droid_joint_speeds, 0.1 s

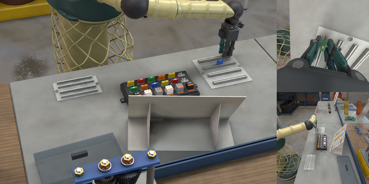R joints 94 -7 75 74 99 76 5, 700 333 42, -1 0 -100, 96 -27 -1, 21. Torso joints 622. Base. Camera 1934 -1039 1336, -62 43 -66, 56 83 2

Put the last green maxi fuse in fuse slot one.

[0.00, 0.00, 0.00, 0.00, 0.00, 0.00, 0.00, 1.00, 0.000, 0.000, 0.000, 0.00]
